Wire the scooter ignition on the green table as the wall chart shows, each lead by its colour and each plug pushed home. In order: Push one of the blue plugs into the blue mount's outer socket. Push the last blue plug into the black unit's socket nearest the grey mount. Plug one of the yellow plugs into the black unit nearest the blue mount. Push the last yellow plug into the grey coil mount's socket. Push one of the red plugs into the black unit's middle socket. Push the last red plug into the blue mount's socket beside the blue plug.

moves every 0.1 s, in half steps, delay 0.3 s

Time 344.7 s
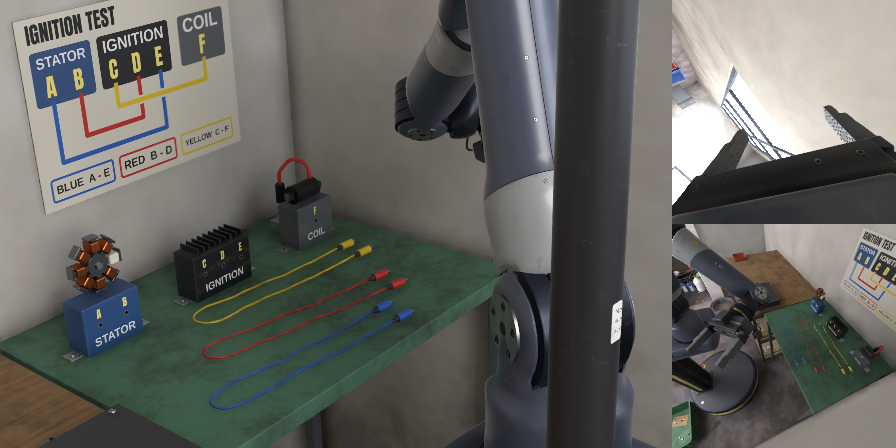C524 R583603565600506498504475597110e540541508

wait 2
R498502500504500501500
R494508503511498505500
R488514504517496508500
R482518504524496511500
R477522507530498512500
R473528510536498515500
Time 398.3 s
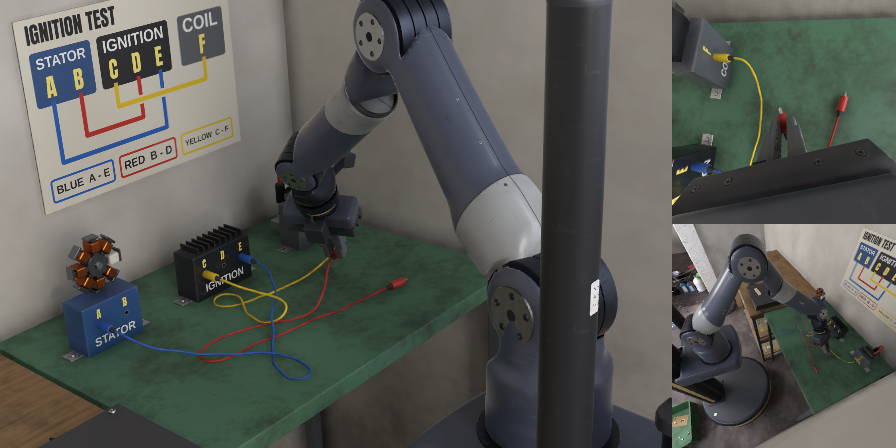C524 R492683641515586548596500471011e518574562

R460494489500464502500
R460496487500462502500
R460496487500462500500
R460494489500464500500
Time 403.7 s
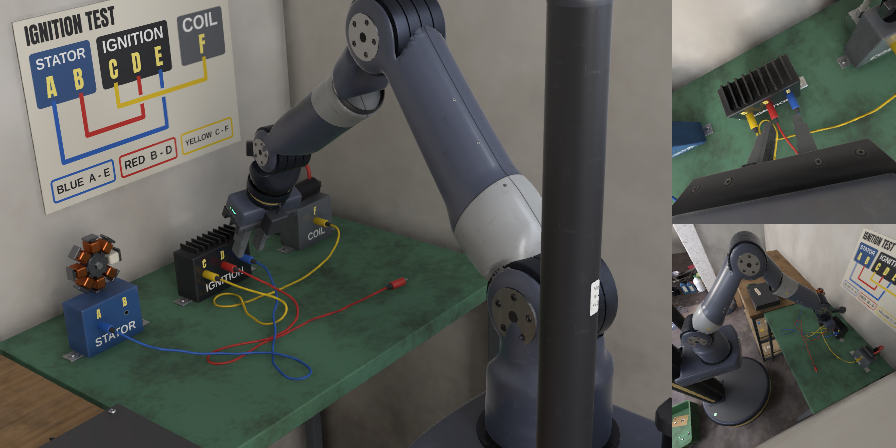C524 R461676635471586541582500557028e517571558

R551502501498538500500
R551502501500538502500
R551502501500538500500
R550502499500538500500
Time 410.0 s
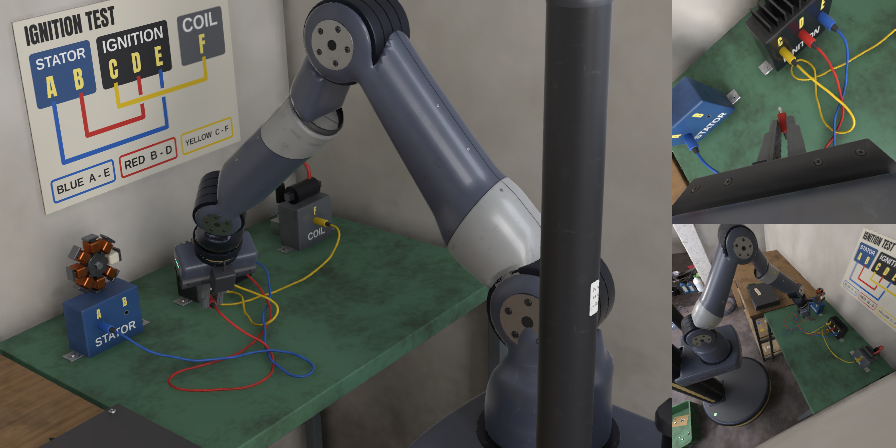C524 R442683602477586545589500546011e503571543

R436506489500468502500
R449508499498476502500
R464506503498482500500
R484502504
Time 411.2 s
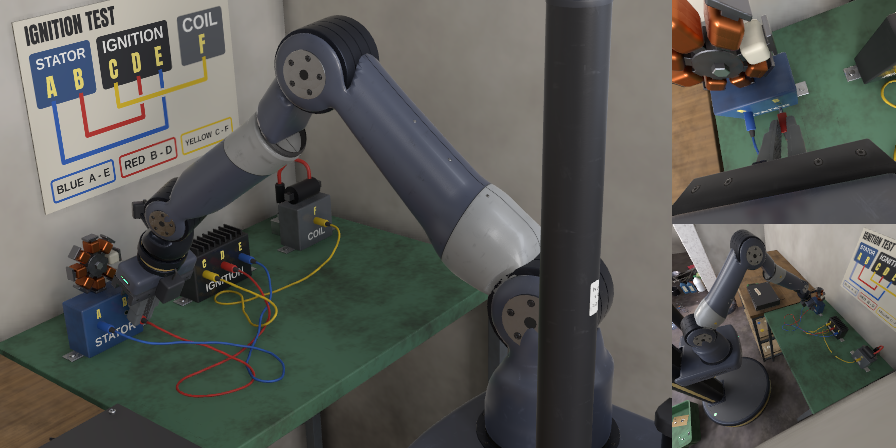C524 R419685598462586533566500575011e496578545

R493498509
R493498509
R491498509
R489498512
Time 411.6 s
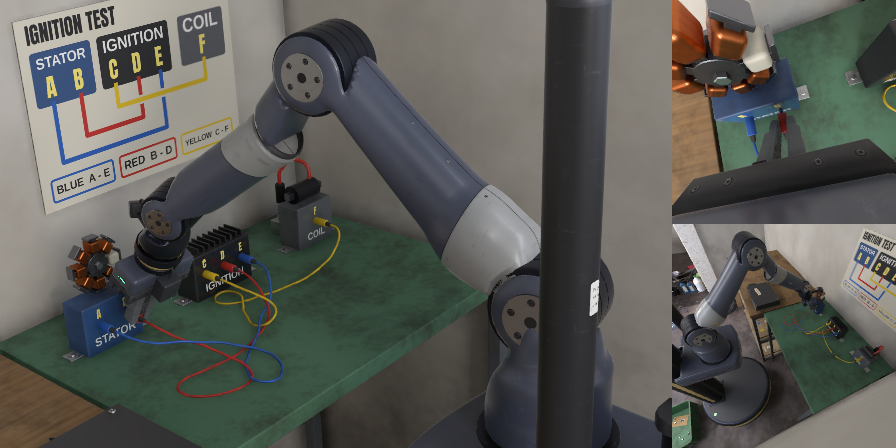C524 R418685599462586533566500575011e495579545

R486498514
R486498514
R500500500500500500500
R500498500503500504500
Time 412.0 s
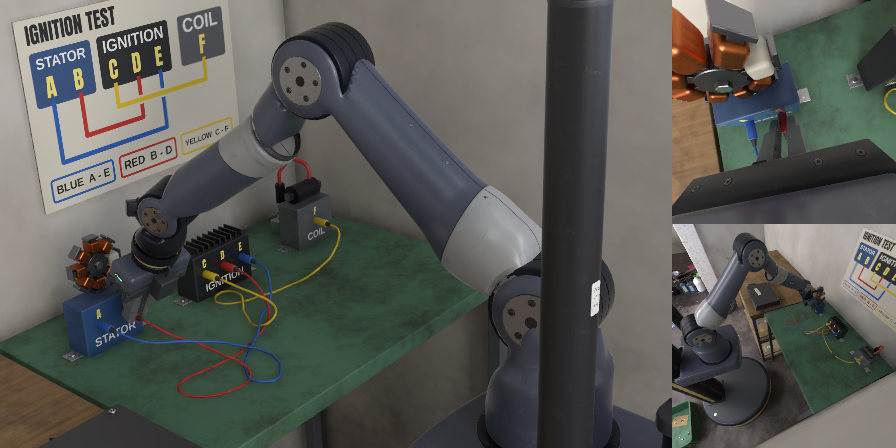C524 R417685600463587533566500575011e494580546

hold
R500498502
R500498502500500500500
hold
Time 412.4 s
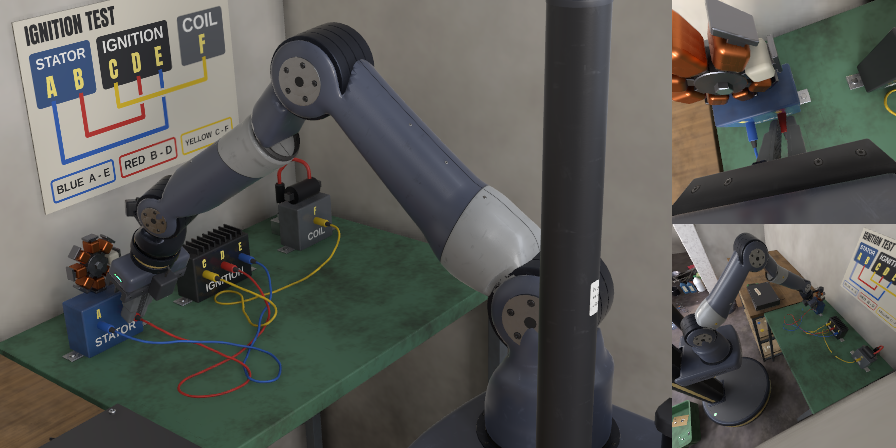C524 R417685600462586533566500575011e494581546

R502498500
hold
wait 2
R502498500500500500517
hold
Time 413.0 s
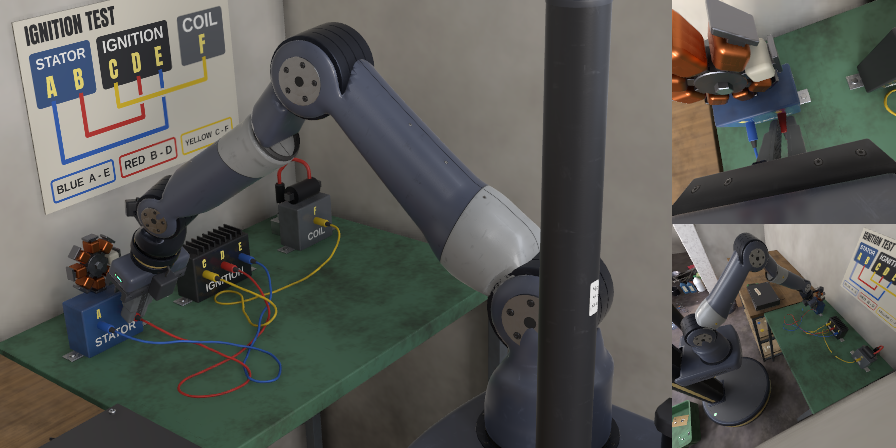C524 R417685600462587533566500575011e494580546

hold
hold
hold
R506488497500500502500
R513472490500500502540
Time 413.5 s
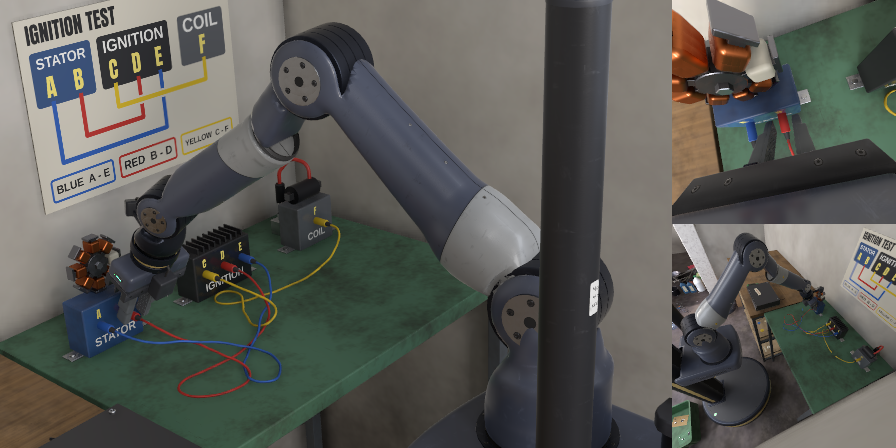C524 R417685600463587533566500575028e494580546

R522454483500500502540
R527440476500500502540
R536428471500500500540
R544420464500500500540
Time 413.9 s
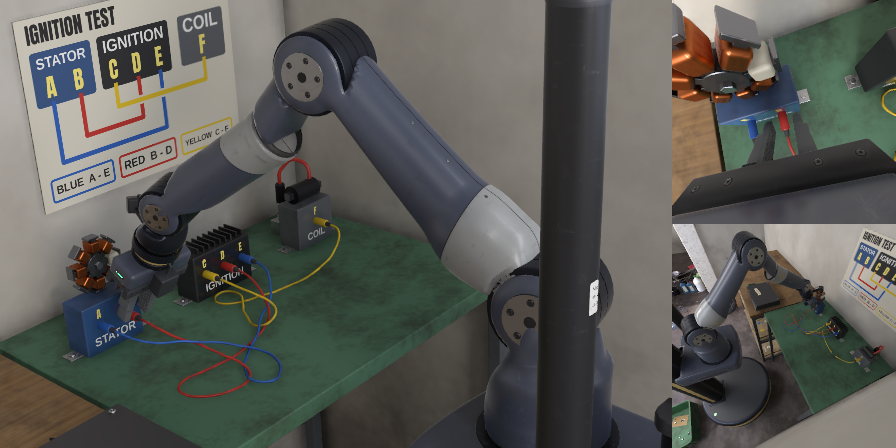C524 R418682599462586533566500575036e498576544

R549418461500500500540
R549420461500500498540
R540434466500500498534
R529454476
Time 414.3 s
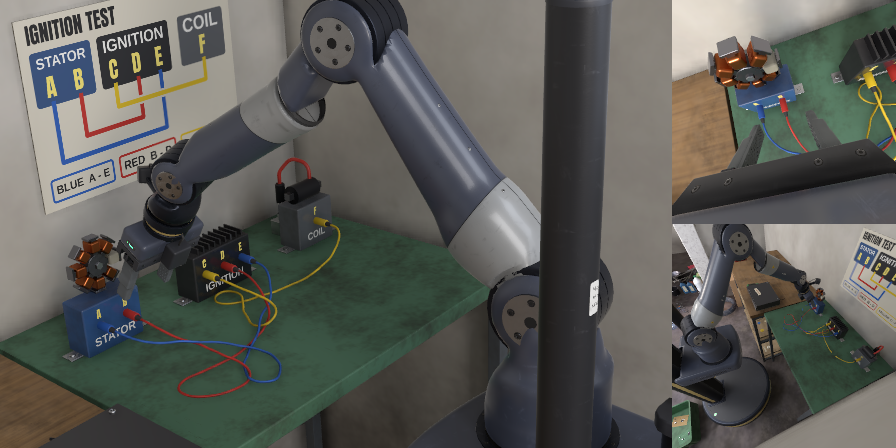C524 R426666592461586534566500575072e510564535

R516474488
R507490495
hold
hold
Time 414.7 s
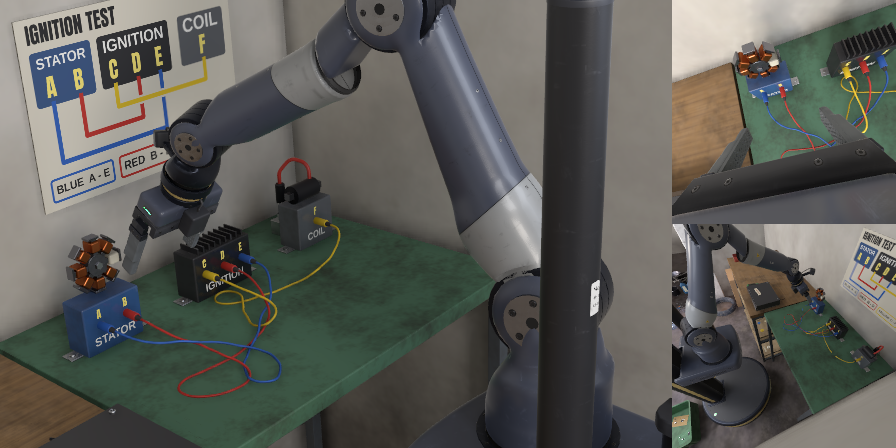C524 R433654586462586534566500575103e517558530

hold
hold
hold
hold
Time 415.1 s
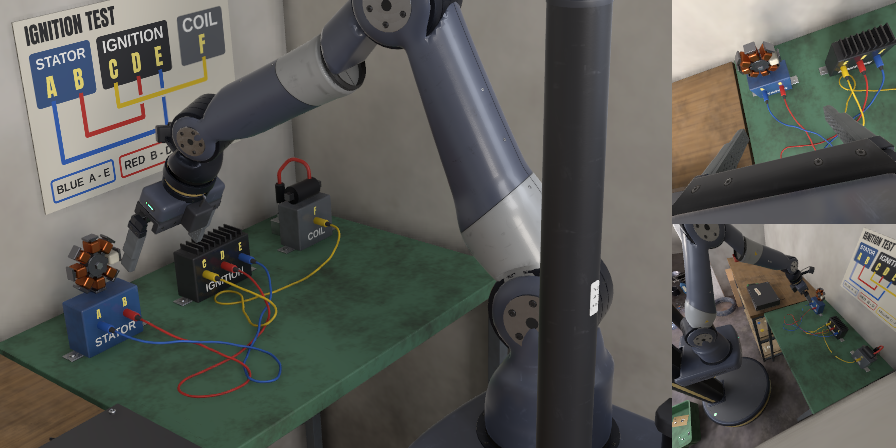C524 R434653585462586534566500575110e518557529

hold
hold
hold
hold
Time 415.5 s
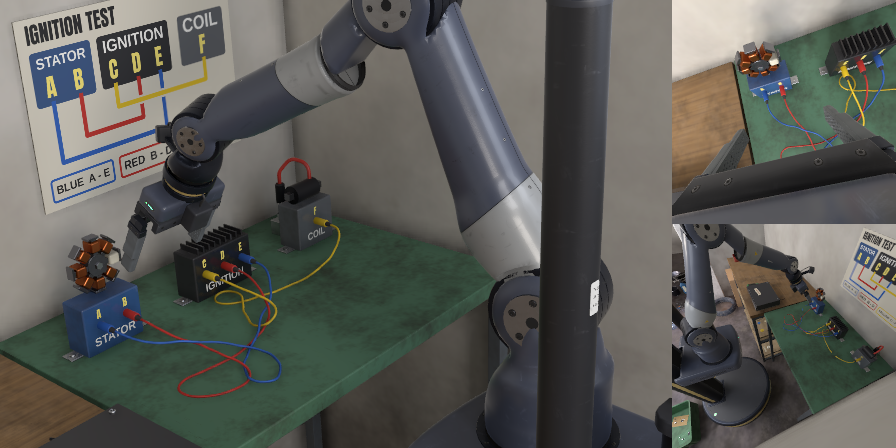C524 R434653585462586534566500575110e518557529

hold
hold
hold
hold
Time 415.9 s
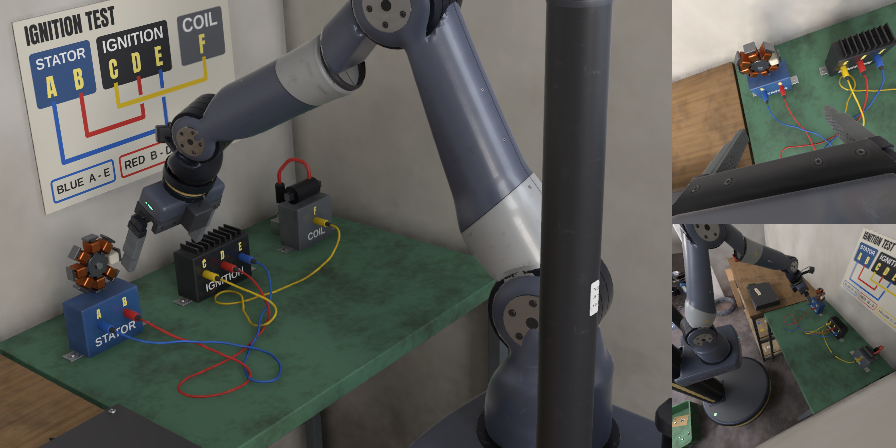C524 R434653585462586534566500575110e518557529

done
